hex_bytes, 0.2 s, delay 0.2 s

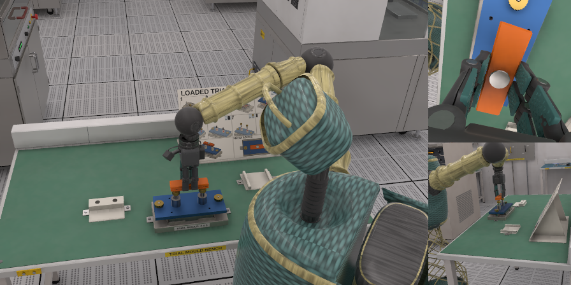R -54 968 1205, 0 100 -1, -19 1 98, 36. Base. Camera 1122, 2 56 83, 100 -3 0

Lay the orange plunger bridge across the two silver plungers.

803817842800800800FFF800800800
